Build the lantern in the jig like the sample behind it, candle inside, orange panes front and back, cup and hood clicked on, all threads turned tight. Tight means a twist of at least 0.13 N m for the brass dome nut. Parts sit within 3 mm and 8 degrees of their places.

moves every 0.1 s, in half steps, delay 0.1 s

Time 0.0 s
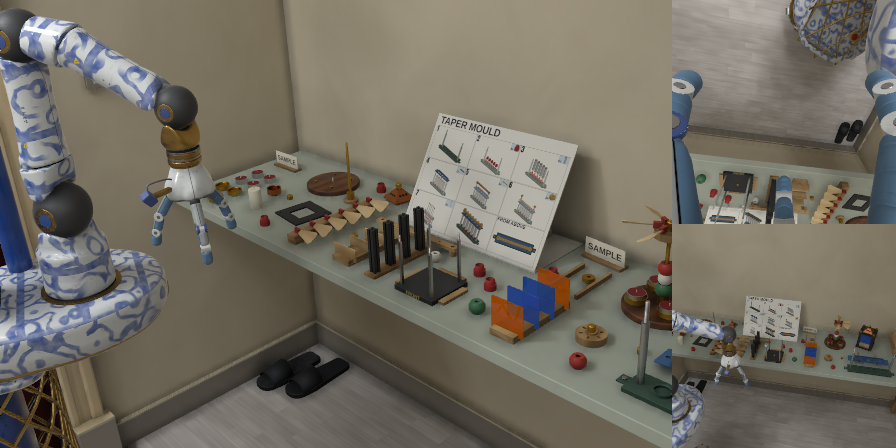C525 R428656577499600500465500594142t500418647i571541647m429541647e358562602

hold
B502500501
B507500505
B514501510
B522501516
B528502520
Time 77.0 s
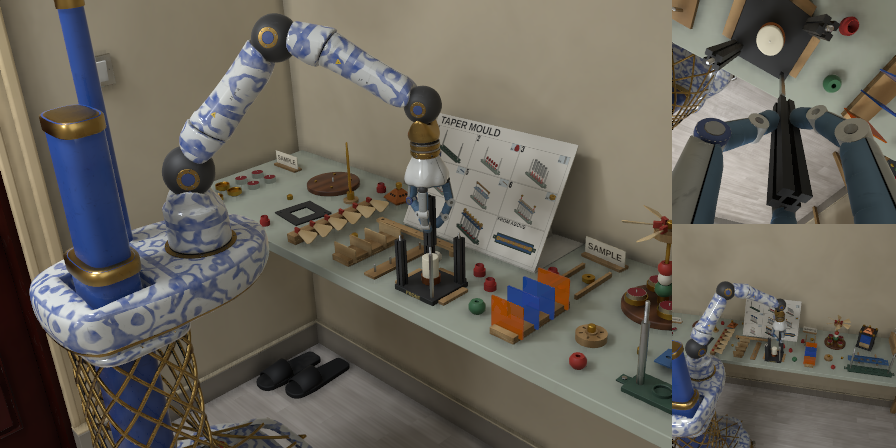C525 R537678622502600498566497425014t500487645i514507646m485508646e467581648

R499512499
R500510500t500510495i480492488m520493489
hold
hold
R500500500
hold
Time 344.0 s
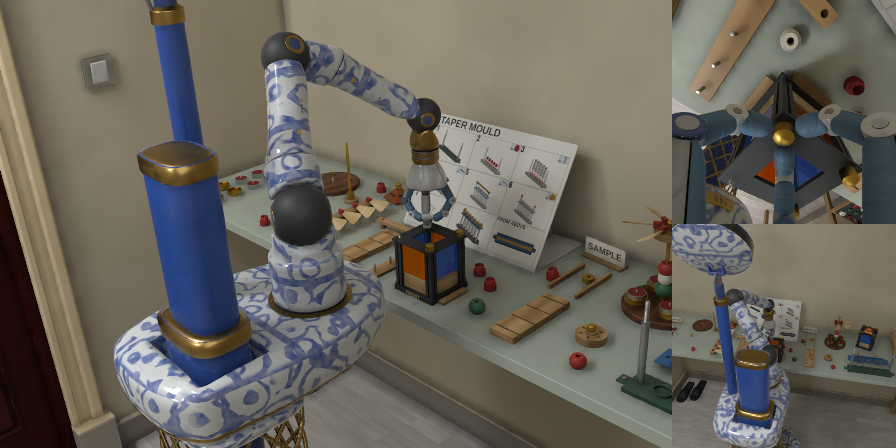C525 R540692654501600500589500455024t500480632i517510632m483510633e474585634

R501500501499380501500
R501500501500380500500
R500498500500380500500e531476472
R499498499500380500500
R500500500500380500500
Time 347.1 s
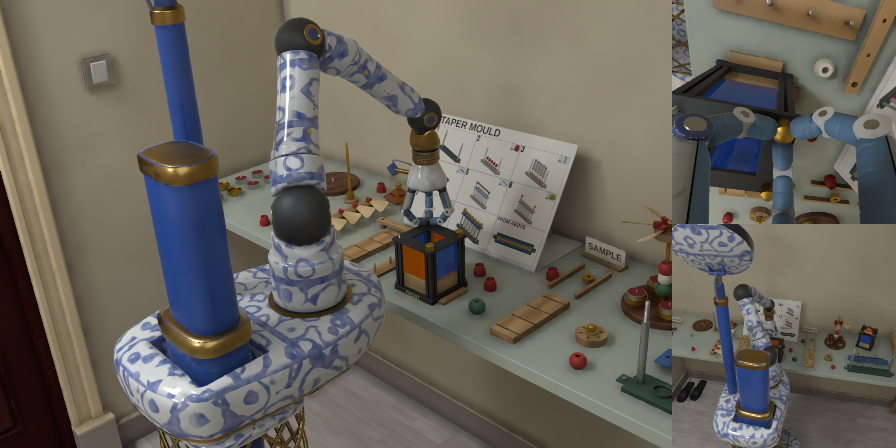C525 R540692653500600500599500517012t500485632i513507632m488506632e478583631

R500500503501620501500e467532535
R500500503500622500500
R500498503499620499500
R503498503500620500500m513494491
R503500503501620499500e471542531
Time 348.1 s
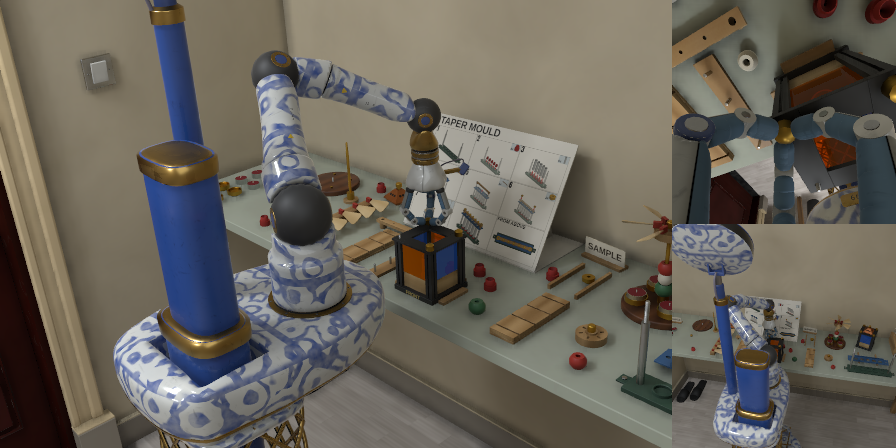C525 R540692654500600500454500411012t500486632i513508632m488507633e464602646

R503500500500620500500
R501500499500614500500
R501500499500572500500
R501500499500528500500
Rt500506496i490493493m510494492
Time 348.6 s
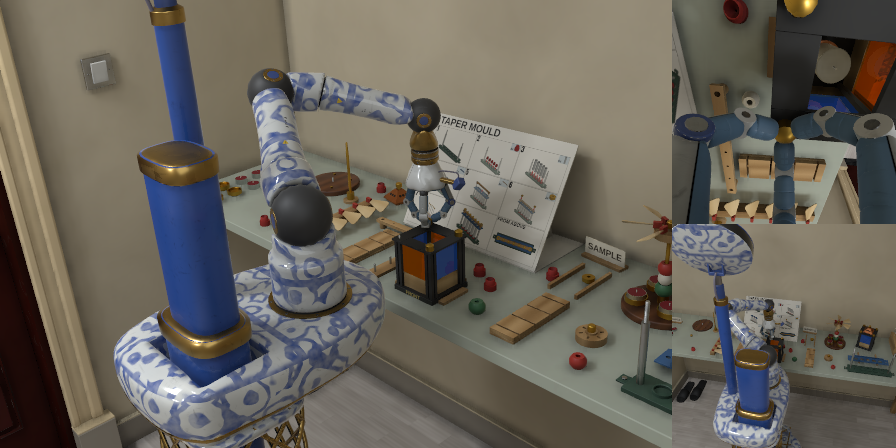C525 R540692654500600500403500478012t500486632i514508633m489507632e461609649

Rt500504497i492494494m508495493
Rt500503498i494496496m506496495
Rt500501499i497499499m502499499
Rt500500499i500501500m500501500
Rt500499500i501501500m499501500
Rt500498500i501501500m499501500
Rt500498500i502501500m498501500
Rt500496500i503501500m497502500
Rt500498500
Rt500498500m497502500
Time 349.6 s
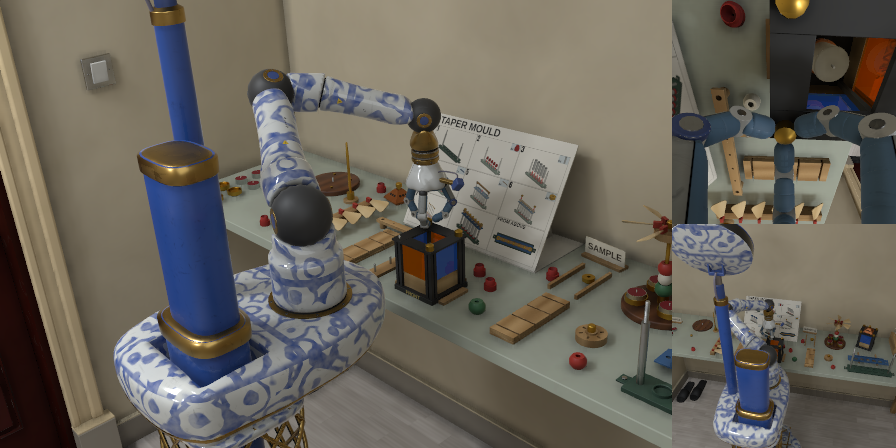C525 R541692654500600500402500478021t500481632i517510633m485509633e461609649

hold
R500500500500492500500e500504503
R500500500499456501500e504492499
R501498499499416501500
R501498499500396500500i499500500e512466484
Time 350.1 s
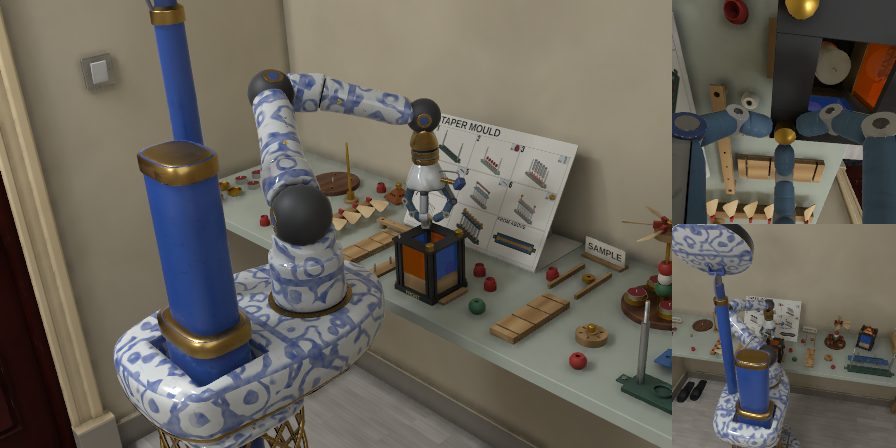C525 R541692654500600500409500458024t500480632i518510633m483510633e462606649

R500498500500390500500
R500500500500390500500
R501498499500392500500e517464480
R501498499500392500500
R500500500500392500500
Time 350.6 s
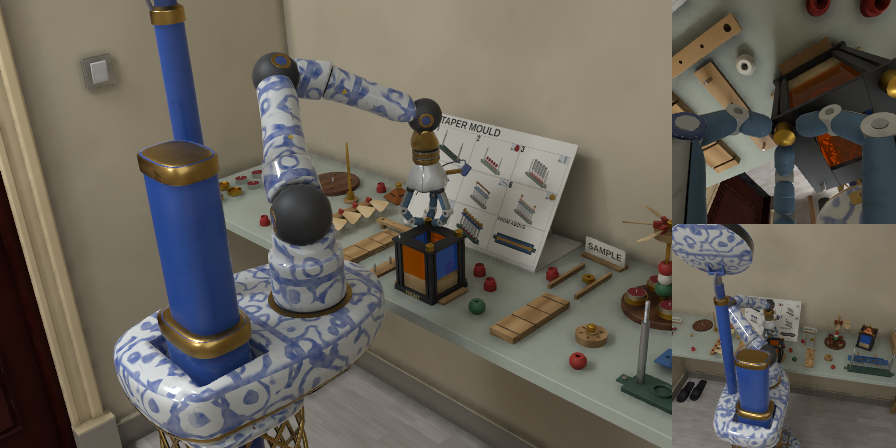C525 R541692653500600500486500401024t500480632i517510633m483510633e467597643

R500500500500390500500e520466477
R500498500500392500500
R500498500499392499500
R501498499499392499500
R501500499500392500500e527472473
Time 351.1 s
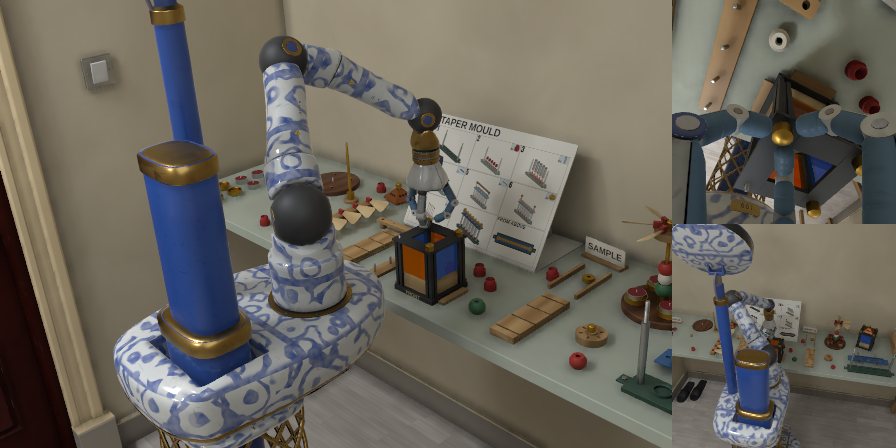C525 R541692653500600500576500435024t500480632i517510633m483510633e473587636

R500500500499390501500
R500500500499392501500
R500498500500400500500t500502501i497498500m503498500
R500498500500436500500t500505501i495497500m505497500
R500498500500476500500
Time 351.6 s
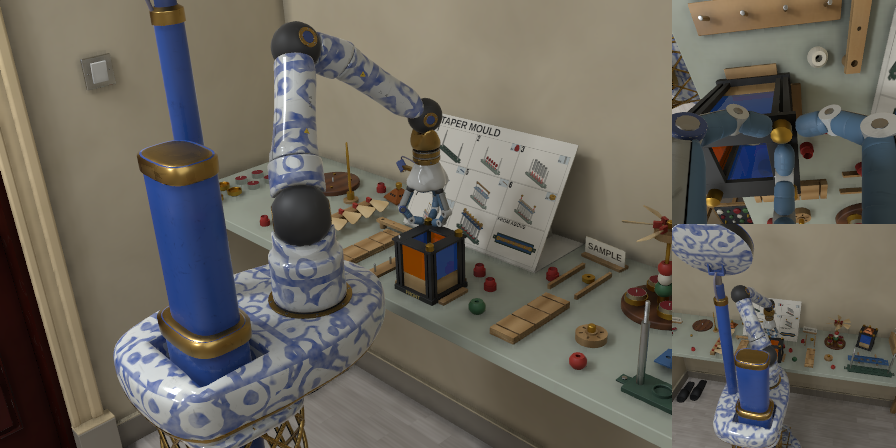C525 R541692653500600500597500523021t500481633i516509633m484510633e479581629

R501500501500496500500t500500499i495497500m505497500
Rt500499499i497498499m505497499
R500500500t500501499i499499499m501499499
Rt500508496i492496494m507496494
Rt500513493i486492489m513493489
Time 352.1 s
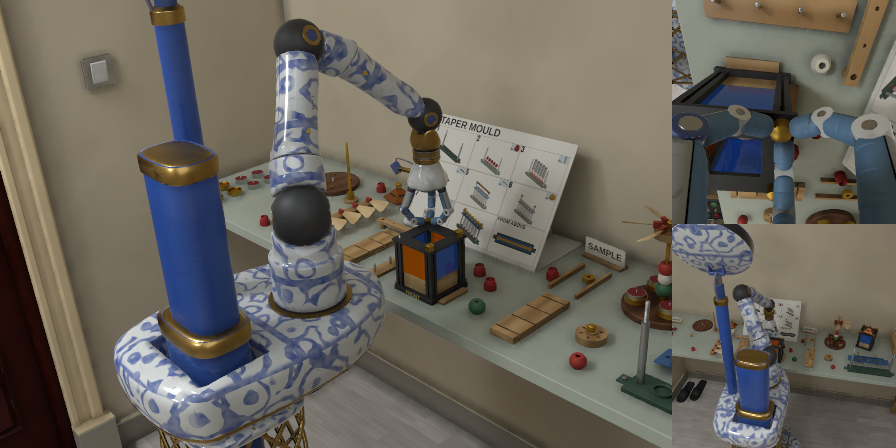C525 R541692653500600500596500528014t500483633i512507633m488507633e480581629

R500500500500506500500t500511493
R500500500500534500500t500510494m512492491e486510515
R500498500500564500500i488493490
R500498500500578500500i487492490m512492490
R500500500500580500500t500512492i486491488m514491488
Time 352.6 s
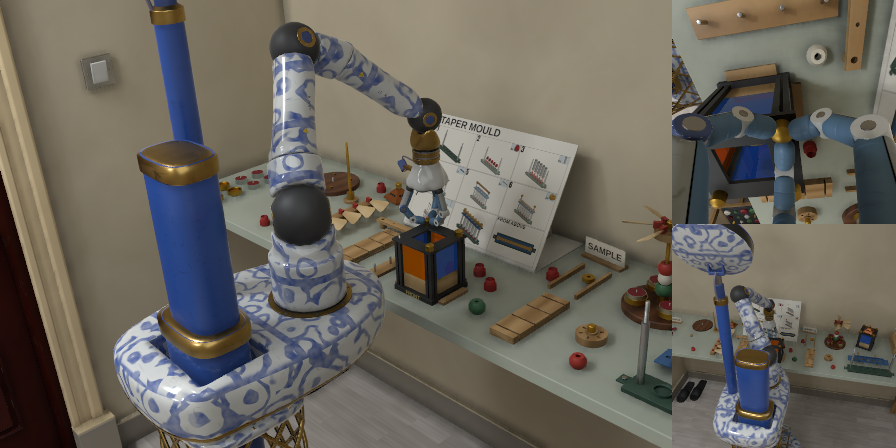C525 R541692653500600500599500490012t500484632i511507632m489507632e476584632

R500500500501582499500t500513491i484490486m516490486e476524521
R501500501501582499500
R501498501500582500500m517489485
R501498501501582501500
R500500503501582499500e477528523
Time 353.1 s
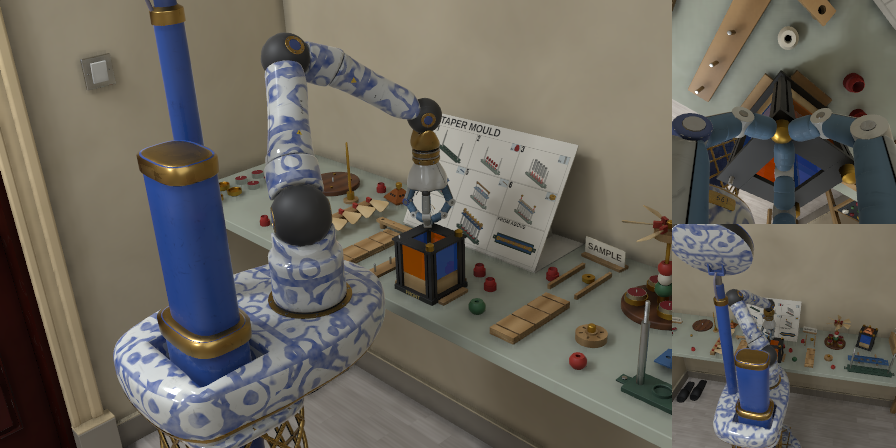C525 R541692653500600500565500424012t500484632i511507632m488507632e471590638

R500500503501582499500
R501498504500582500500
R503500503500582500500
R503500503500582500500e483532520
R501500501501576499500
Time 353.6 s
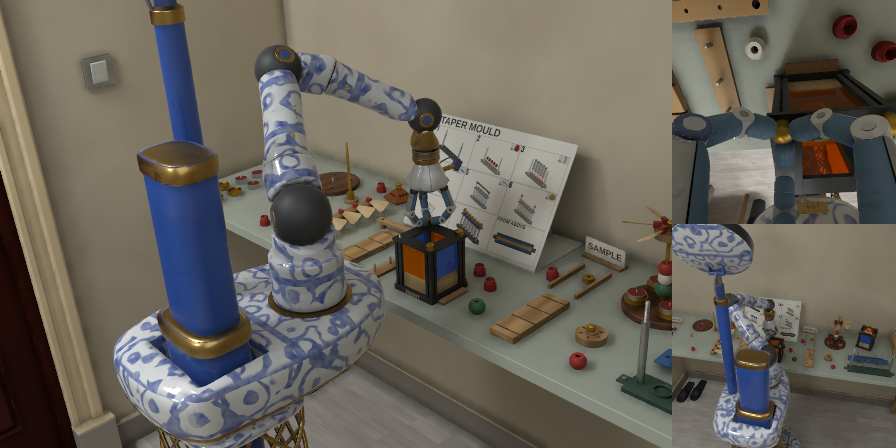C525 R541692653500600500495500400012t500485632i511507632m489507632e466597643

R503500503501548499500
Ri484489486
R503500503500502500500
hold
R503500503500506500500
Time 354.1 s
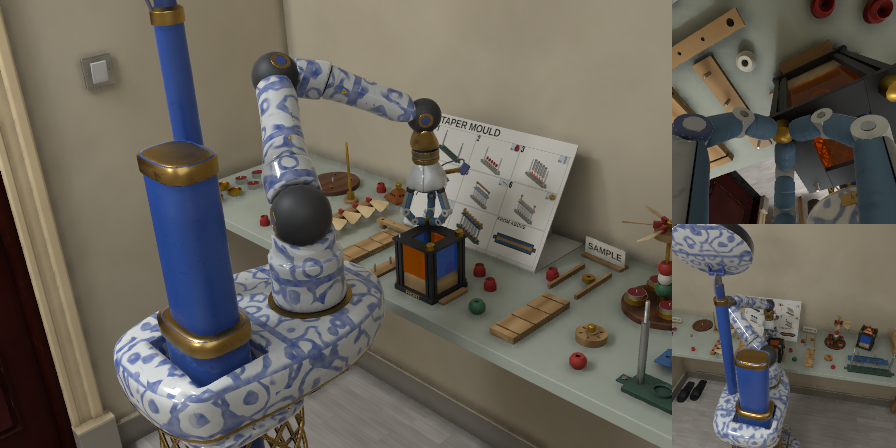C525 R540692653500600500474500403012t500485632i511507632m489508632e465599644

R503500503500538500500
R501500501500566500500e489526515
R503500503500552500500
hold
hold
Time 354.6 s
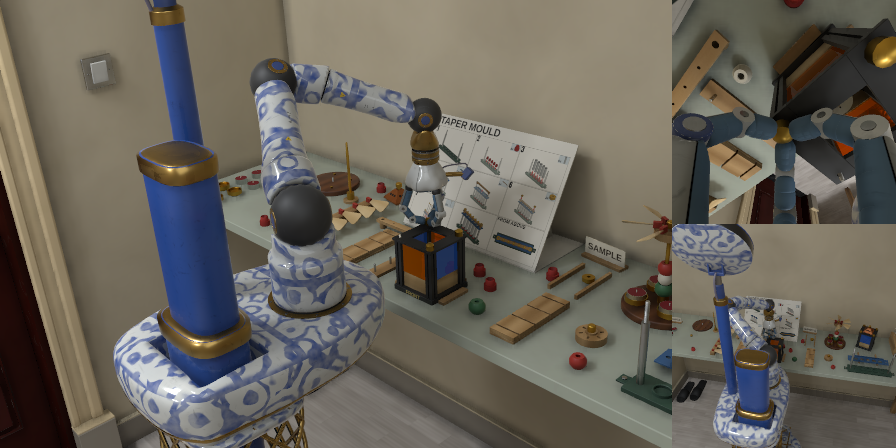C525 R540692653499600500443500418012t500485632i511507632m489508632e464603647

hold
Rt500506496i491494493m509493493
Rt500501500i499500500m501500500
R503500500t500499500i501500500m499500500
Rt500498500i501500500m499500500
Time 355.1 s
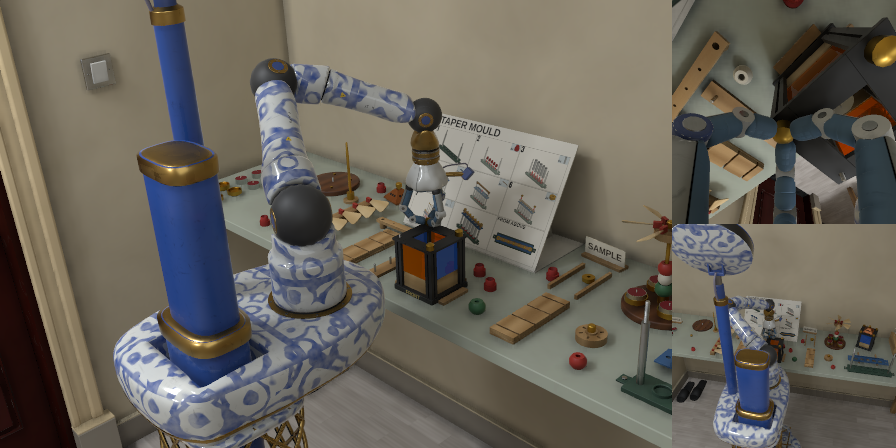C525 R541692653500600500443500418015t500484632i512509633m488509633e464603647

Rt500497499i502500499m499500499
R501500501500500500500t500497500i502500499m498500499
Ri503501499m497501499
hold
hold
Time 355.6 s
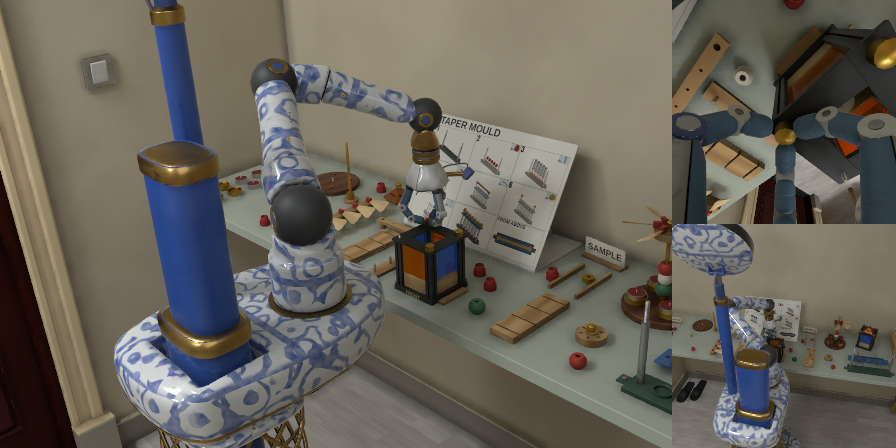C525 R541692654500600500442500418022t500481632i516510632m484510632e464603647

Ri502501500m498500500
R501500499500476500500
R501500499500432500500
R500500500500400500500e512466481
R499498499500390500500
R500498500500390500500
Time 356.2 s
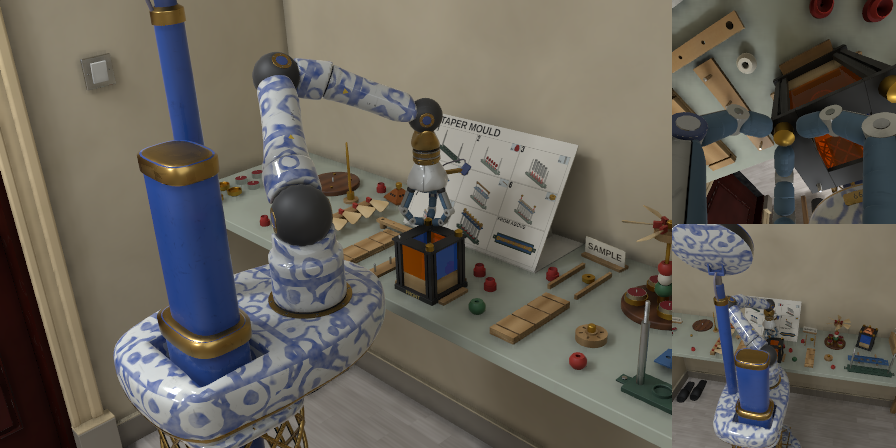C525 R541692654500600500491500400024t500481632i517510632m483510632e467597643

R500500500500388500500e520466477
R500500500500388500500
R500498500499390499500
R501498499500390500500
R500500500500390500500e527470473
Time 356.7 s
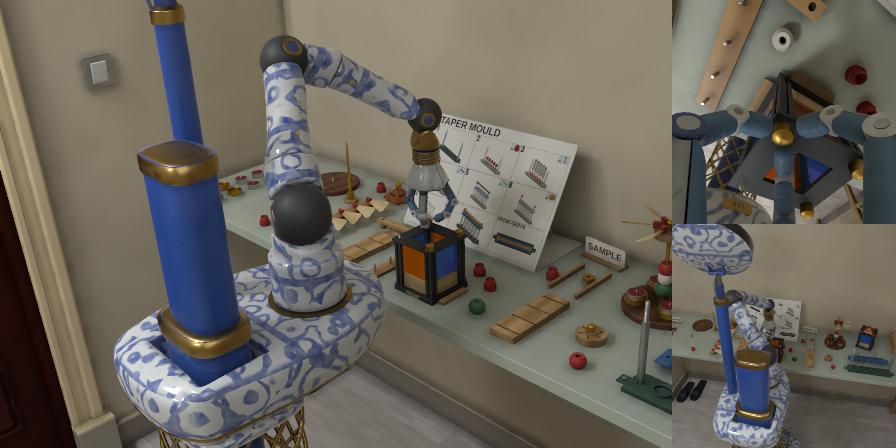C525 R541692653500600500580500440024t500481632i517511632m483510632e473587636

R501500501500388500500
R500498500499388499500
R501498499500388500500e527476473
R500500500499390501500
R500500500499390501500
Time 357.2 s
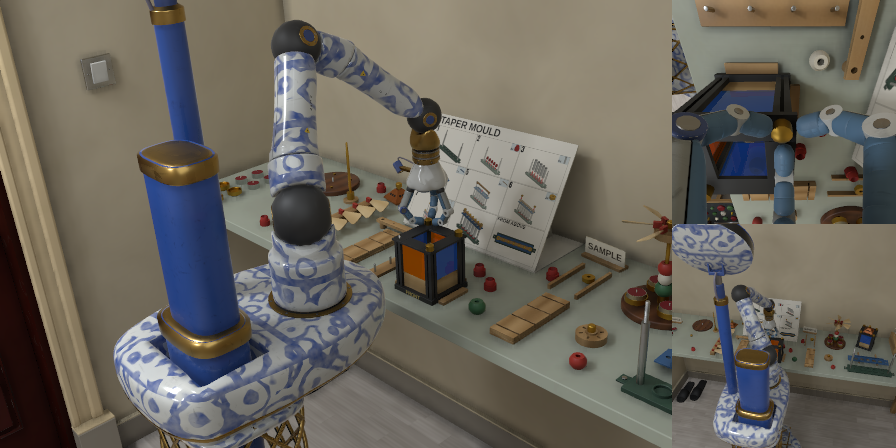C525 R541692653500600500593500538024t500481632i517510632m483510632e481581629

R500498500500390500500
R500498500500390500500
R500500500499390499500e524488479
R500500500499390499500
R500500500500390500500
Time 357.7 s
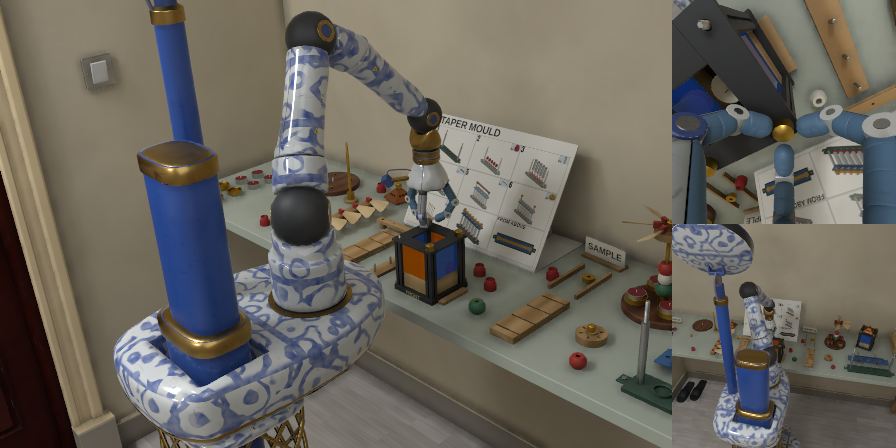C525 R541692654500600500517500599024t500481632i517510632m483510632e488576622

R501500499499390501500e524492482
R501498499499388501500
R500498500500412500500t500505500i496497500m504498500
R500500500500456500500
Rt500505500m504498500
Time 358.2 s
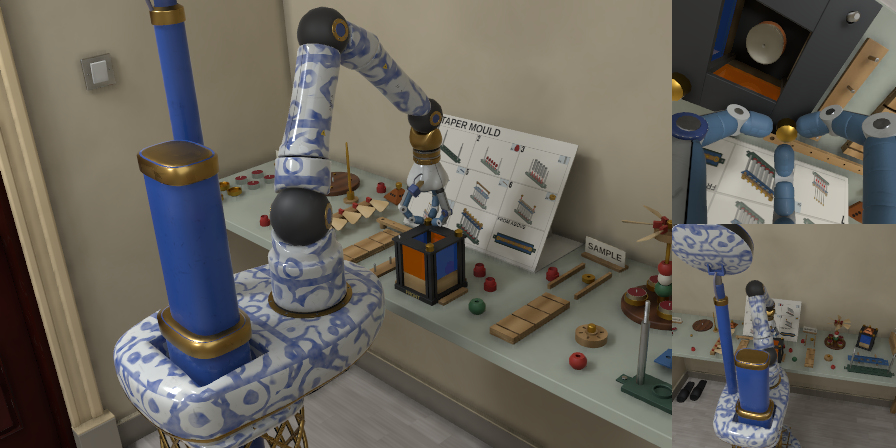C525 R541692653500600500433500575020t500483632i516510632m484510632e493575617

R500500500t500504500i501500500m504497500
Rt500499500m504497500
Rm504497500
Rt500502498i495497497m503498497
Rt500509495i488493493m509495492
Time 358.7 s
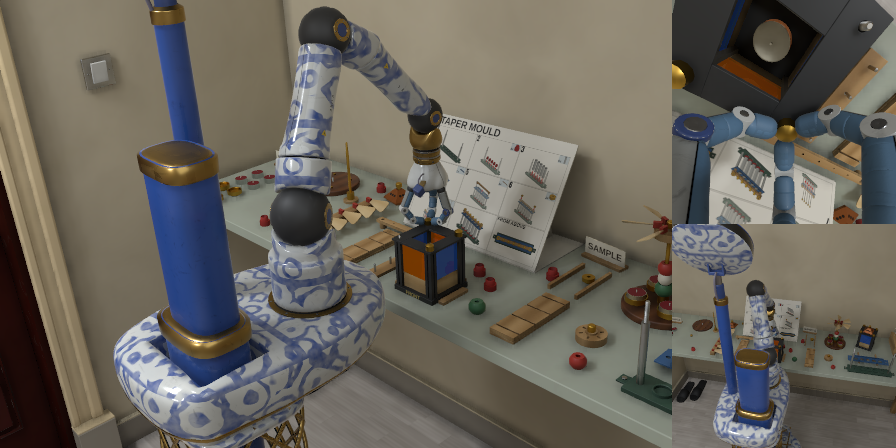C525 R541692654500600500432500574015t500485632i516509633m489507633e493575617

Ri488493492m509494492
Rt500508495i488493492m511494492
R500500500500522500500t500508495i488492492m511494492
R500500500501558499500e484504512
R500500500501584499500
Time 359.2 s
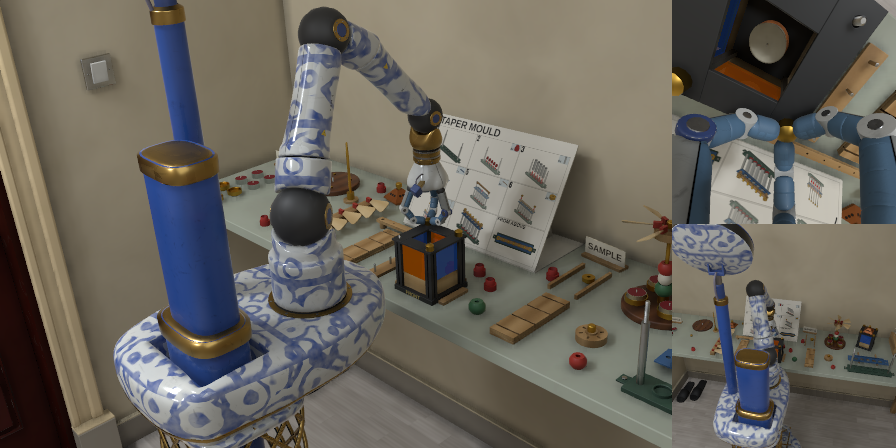C525 R541692653500600500448500585012t500487632i514509632m489506631e492575618

R500500500500594500500t500509494i487492491m512493491
R500500500501596501500t500510493i485491489m513492490
R499500501501596501500t500512492i483491487m514492488e476510521
R500500503500574500500t500513491i482490486m515491487
R500500503500536500500
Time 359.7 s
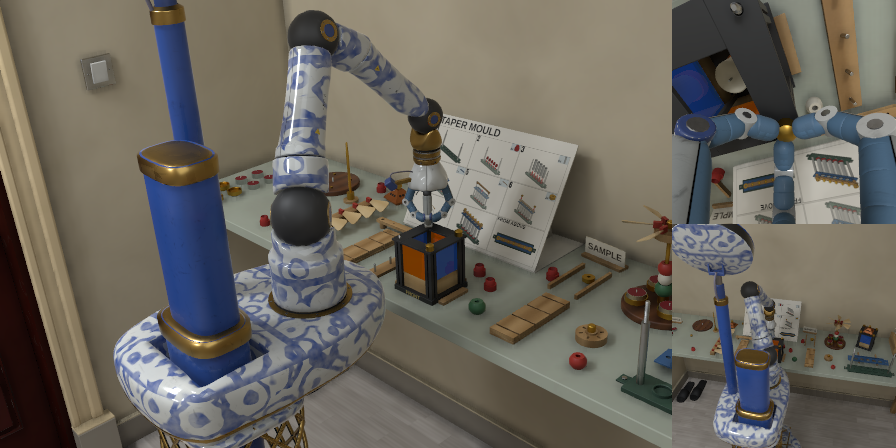C525 R541692653500600500526500596012t500487632i514508632m489506631e486577623

hold
hold
R500500503501538499500
R500500503501576499500
R501500504500592500500
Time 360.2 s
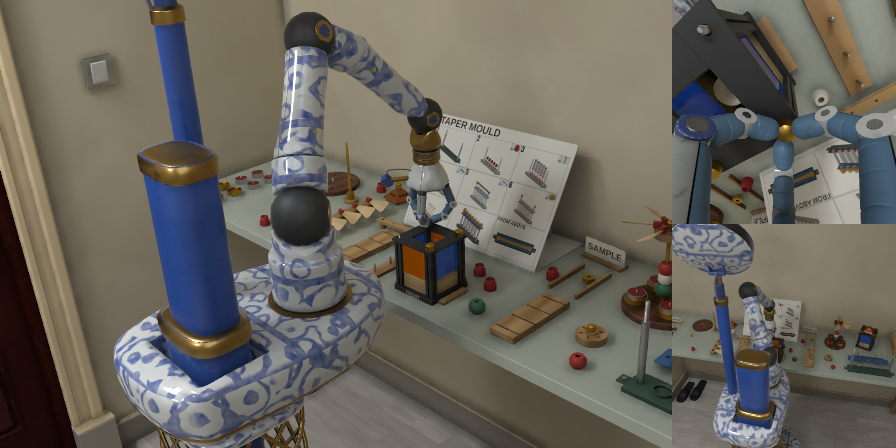C525 R541692653500600500555500584012t500487632i514508632m489506632e484578625

R501500504500594500500e474518525
R501500504501596499500
R501500504501590499500
R502500506500556500500
R504500504500520500500
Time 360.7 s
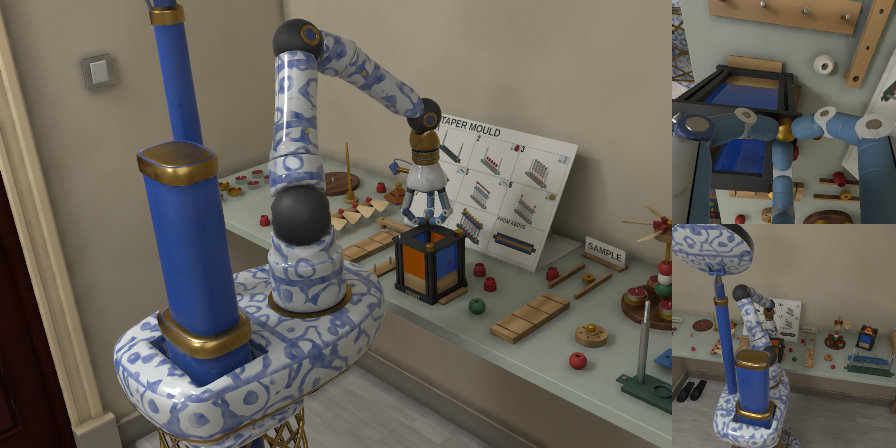C525 R540692653500600499597500523012t500486632i513508632m488505632e479582630

hold
R503500503
R503500503501506499500t500513490i484490487m517493487
R503500503501538499500e485512513
R503500503500566500500
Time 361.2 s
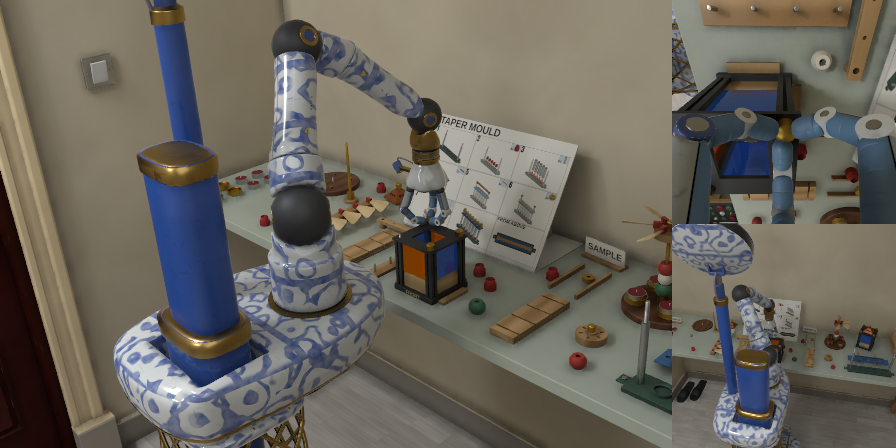C525 R540692653500600500600500509012t500486632i514508632m489505632e478582631

R503500503500550500500
R503500503500520500500
R503500503
hold
R503500503501506499500
